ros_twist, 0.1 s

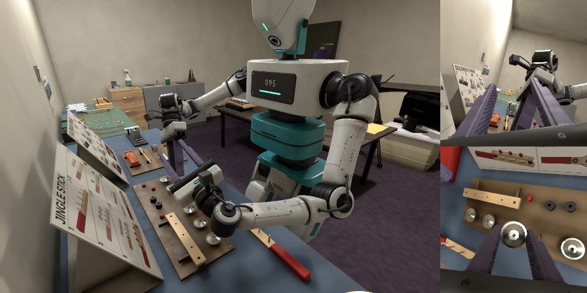R 495 -66 909, 20 51 -84, 11 -86 -50, 42. L 522 -9 1024, 6 -95 30, -92 6 38, 58. Base. Camera 716 539 1283, -50 -76 -40, -83 56 -1

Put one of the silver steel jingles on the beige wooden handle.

right_twist: {linear: {x: 0.011, y: 0.011, z: 0.068}, angular: {x: 0.61, y: 0.19, z: -0.27}}
right_gripper: {position: 0.034}
left_twist: {linear: {x: 0.000, y: 0.000, z: 0.000}, angular: {x: 0.00, y: 0.00, z: 0.00}}
left_gripper: {position: 0.058}
cmd_vel: {linear: {x: 0.000, y: 0.000}, angular: {z: 0.00}}
